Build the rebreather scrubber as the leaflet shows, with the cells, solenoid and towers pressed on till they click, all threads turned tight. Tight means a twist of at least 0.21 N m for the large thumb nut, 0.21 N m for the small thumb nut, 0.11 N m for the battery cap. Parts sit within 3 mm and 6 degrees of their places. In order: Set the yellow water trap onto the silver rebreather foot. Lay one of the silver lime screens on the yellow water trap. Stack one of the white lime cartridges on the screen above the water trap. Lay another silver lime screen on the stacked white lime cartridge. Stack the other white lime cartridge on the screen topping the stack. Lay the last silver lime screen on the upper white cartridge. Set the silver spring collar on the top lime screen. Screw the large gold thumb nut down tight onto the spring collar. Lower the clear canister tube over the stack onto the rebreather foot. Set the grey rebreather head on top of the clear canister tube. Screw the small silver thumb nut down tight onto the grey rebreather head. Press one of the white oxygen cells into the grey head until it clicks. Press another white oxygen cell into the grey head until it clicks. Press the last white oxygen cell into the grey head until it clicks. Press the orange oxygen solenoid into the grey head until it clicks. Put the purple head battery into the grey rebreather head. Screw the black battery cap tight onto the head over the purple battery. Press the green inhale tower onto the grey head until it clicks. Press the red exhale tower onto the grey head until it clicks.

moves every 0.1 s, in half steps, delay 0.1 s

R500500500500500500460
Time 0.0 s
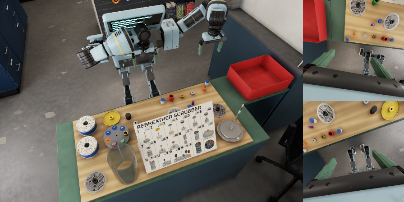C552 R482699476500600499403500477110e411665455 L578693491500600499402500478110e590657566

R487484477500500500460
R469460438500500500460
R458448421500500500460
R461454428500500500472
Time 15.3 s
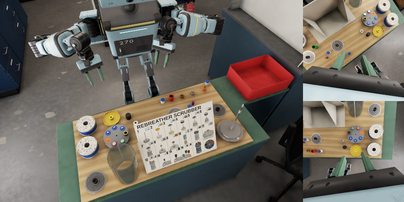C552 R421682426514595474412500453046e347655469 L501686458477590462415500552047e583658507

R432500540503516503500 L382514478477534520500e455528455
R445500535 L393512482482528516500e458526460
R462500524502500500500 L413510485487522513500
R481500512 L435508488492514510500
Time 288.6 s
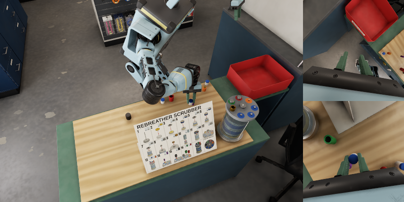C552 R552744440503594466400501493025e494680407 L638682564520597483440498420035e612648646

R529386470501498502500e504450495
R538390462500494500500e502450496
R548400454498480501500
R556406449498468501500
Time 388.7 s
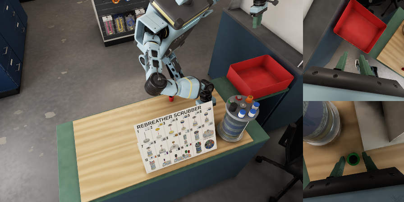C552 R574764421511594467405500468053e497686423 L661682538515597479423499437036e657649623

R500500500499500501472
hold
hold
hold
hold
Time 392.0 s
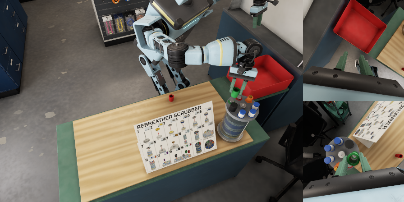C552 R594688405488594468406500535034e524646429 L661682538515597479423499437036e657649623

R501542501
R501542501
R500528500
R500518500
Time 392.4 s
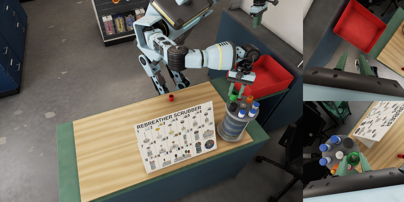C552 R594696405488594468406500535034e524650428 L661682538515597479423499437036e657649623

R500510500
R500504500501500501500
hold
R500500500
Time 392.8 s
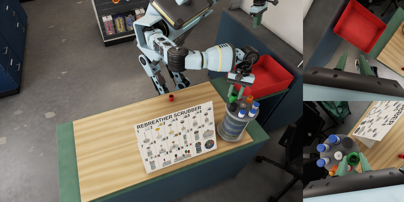C552 R594697405487594468406499535034e524651428 L661682538515597479423499437036e657649623

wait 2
R500502500
R500508500
R500512500
R500512500e500496500
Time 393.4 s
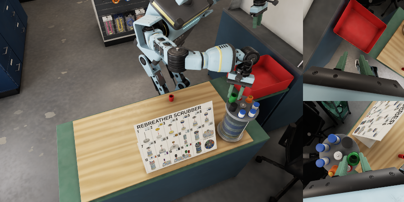C552 R594698405487594468406499535034e524651427 L661682538515597479423499437036e657649623

R500510500e497500500
R500508500e499504499
R500512500e499502499
R500510500e497502500
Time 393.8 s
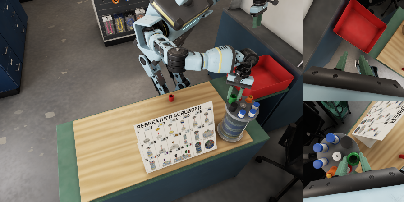C552 R594700405488594468406499535034e524651427 L660682538515597479423499437036e657649623

R500516500
R500520500
R500526500
R500530500
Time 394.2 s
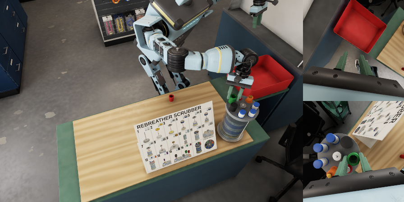C552 R594700405488594467406500535034e524651427 L660682538515597479423499437036e657649623

R500534500
R500538500
R500542500
R500542500
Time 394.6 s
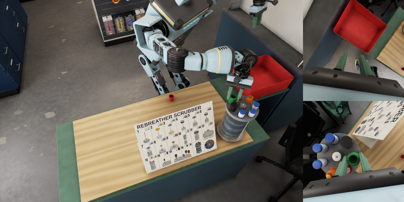C552 R594702405488594467406501535034e524652427 L660682538515597479423499437036e657649623

R500542500
R503502497500500500500
R501502499504500502500
hold
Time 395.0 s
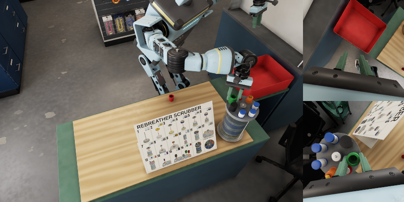C552 R594702405488594467407501535034e524653427 L660682538515597479423499437036e657649623

L500500500
hold
hold
R500500500
R500498500
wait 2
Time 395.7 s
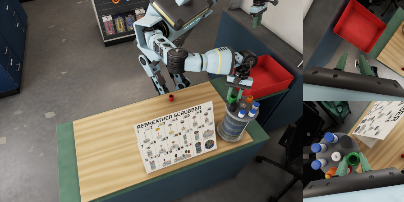C552 R594702405488594468407501536034e523653427 L660682538515597479423499437036e657649623

R500498500501498501518
hold
hold
R500500500
hold
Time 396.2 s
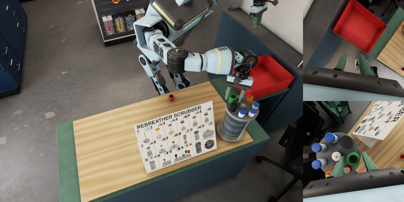C552 R594702405488594468406500535052e523653427 L660682538515597479423499437036e657649623

hold
R499468501
R499436501501496501500
R497428506500474500500
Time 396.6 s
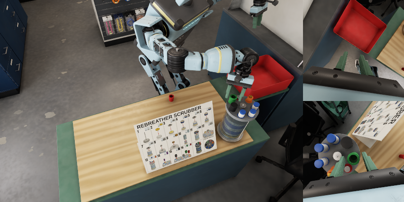C552 R594697405488594468406500534052e524651427 L660682537515597479423499437036e657649623

R493442510500448500500e462468495
R481466515500434500500
R472486523500428500500
R471502527500426500500
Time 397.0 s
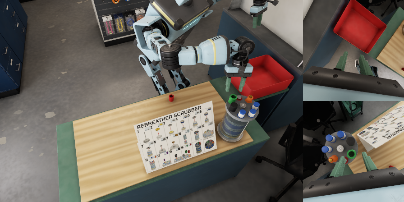C552 R591686408501594466400499495052e516645426 L660682538515597479423499437036e657649623

R475508526500428500500
R477514525501428501500e437516488
R477516525501428501500e439516491
R478518526501428501500e442516494
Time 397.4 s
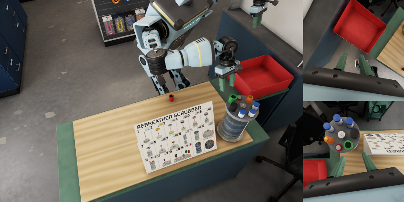C552 R585689414521594472422499438052e498650422 L660682538515597479423499437036e657649623

R480518525501428499500
R480518525503428500500
R478518523501426501500
R480518522500426500500
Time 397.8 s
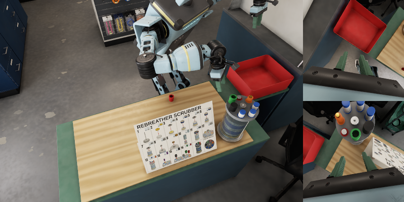C552 R580693420532594487466499406052e487655421 L660682538515597479423499437036e657649623

R480518522500426500500
R478518523500428500500e473510501
R478518523500428500500
R478518523500426500500
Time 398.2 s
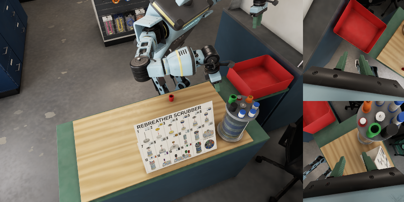C552 R575696425534594506521498402052e481658422 L660682538515597479423499437036e657649623

R477520522500428500500
R475520523500426500500
R475518523500426500500
R474518522500426500500e507504499
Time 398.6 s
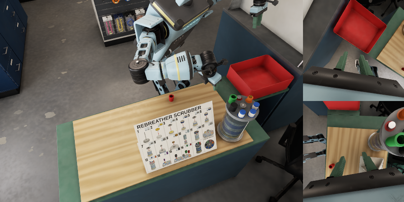C552 R570701430525594522569498428052e480662421 L660682538515597479423499437036e657649623

R475520521501428501500
R474520519501428501500
R473522518500428500500
R471520519500426500500
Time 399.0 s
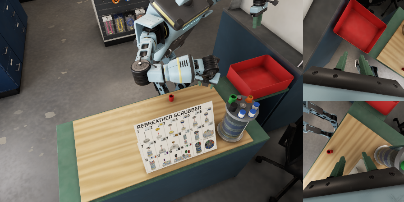C552 R564705434509594532597499475052e483664421 L661682537515597479423499437036e657649623

R471520519500426500500e517504498
R473522518500426500500e517504498
R471522516500428500500e513506499
R470522518500428500500e513508499
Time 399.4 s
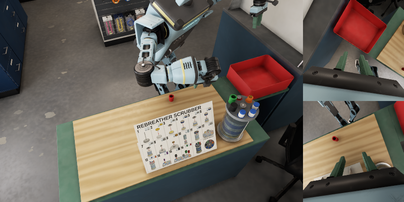C552 R558710438491594532595499530052e486665421 L660682538515597479423499437036e657649623

R470524518500428500500e513508499
R468528516501426501500e513510499
R468524516500426500500e507508499
R467528517500428500500e506510500
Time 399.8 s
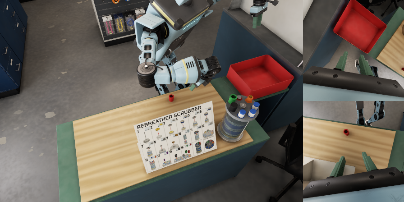C552 R552715441477594524570499571052e488667420 L660682538515597479423499437036e657649623

R466532519500430500500e500512500
R460540524500438500500e490512501
R448554535501450501500
R436564546500472500500
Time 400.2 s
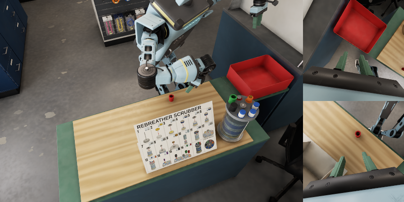C552 R542725448467594508523500597052e486671421 L661682538515597479423499437036e657649623

R426578556 L500500500
R425586560
R431588555
R449576540
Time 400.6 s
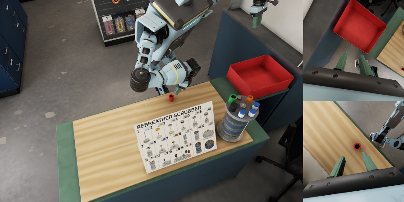C552 R526743460467594506520500598052e476679423 L660682538515597479423499437036e657649623

R467564526
R484542512e496512504
R496524504e503504500
R503512500
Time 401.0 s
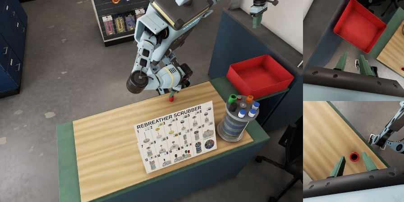C552 R522753463467594506520500598052e474682424 L661682538515597479423499437036e657649623

hold
R500500500
hold
hold
R499524499
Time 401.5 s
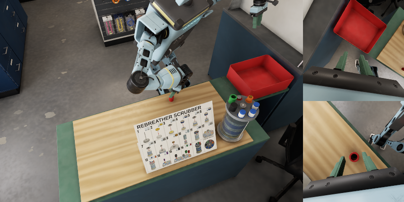C552 R522754463467594506520500598052e474683424 L661682538515597479423499437036e657649623

R499546499500498500500
R500546500
R501534499
R500520500
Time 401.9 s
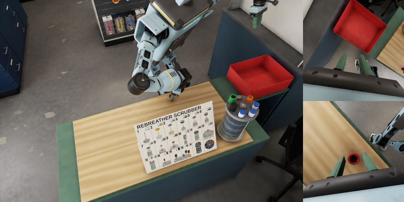C552 R522763463467594506519500598052e476687424 L661682538515597479423499437036e657649623

R500510500
R500504500
hold
hold
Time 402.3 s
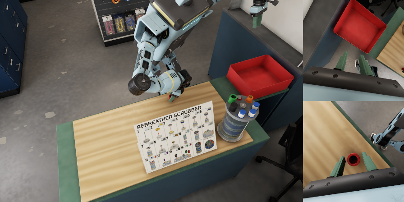C552 R522764463467594506519500598052e476687425 L661682538515597479423499437036e657649623

R500500500500500500473
hold
hold
hold
hold
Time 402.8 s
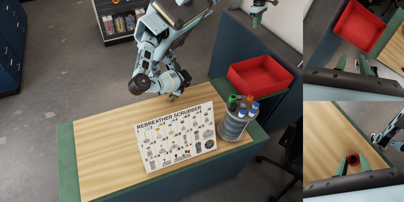C552 R522764463467594506519500598034e476687425 L661682538515597479423499437036e657649623

hold
R501468499501502499500
R507436496501508499500
R527414485500524500500
R550404472500542503500e512458489
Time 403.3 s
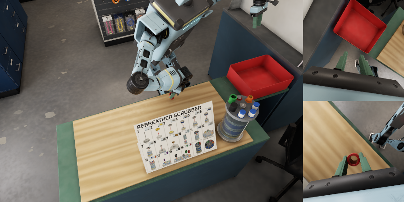C552 R523755463468594508524499597034e474684424 L660682538515597479423499437036e657649623

R565404464501554501500e517456489
R572408462500562500500
R572412462500566500500
R572414460501568501500
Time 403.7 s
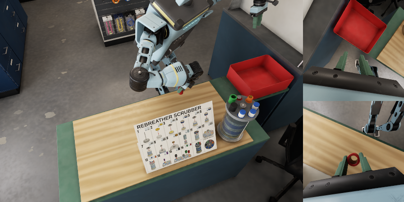C552 R539731454476594523567499574034e478674422 L661682538515597479423499437036e657649623

R572420460500568500500
R572422460500568500500
R570424461500568500500e526468495
R569426462499568501500e527466497
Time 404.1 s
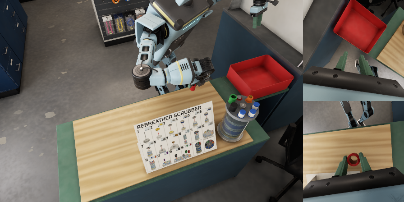C552 R553716446488594532593499537034e482670421 L661682538515597479423499437036e657649623

R569428462499570501500e526470498
R569430459500570500500e527470499
R569432457500568500500
R572428454499568499500
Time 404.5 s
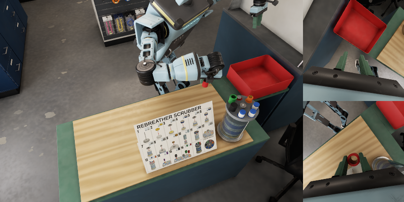C552 R570698436508594534598499479034e490661421 L661682537515597479423499437036e657648623

R576430453499570499500
R579430450500570500500
R584434446500568500500e559458507
R588442442499566501500e569456515
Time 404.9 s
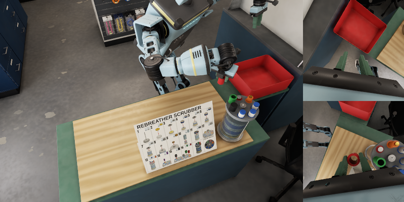C552 R585684426522594527578500437034e498656421 L660682538515597479423499437036e657649623

R594468439497564500500e572468518
R589498440497558500500e574484518
R563530456499544499500e545504510
R530554477499532499500
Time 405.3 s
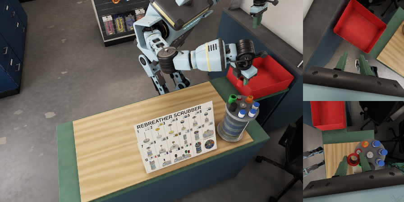C552 R605680413532594513540500408034e516650425 L661682538515597479423499437036e657649623

R509548489500518500500
R502526496500508500500
R501514501
R500506503500502500500
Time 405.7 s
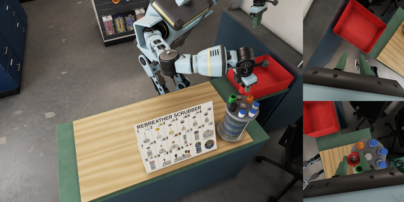C552 R606688412533594510531499405034e515653424 L660682538515597479423499437036e657649623

hold
R499502499
hold
R500500500
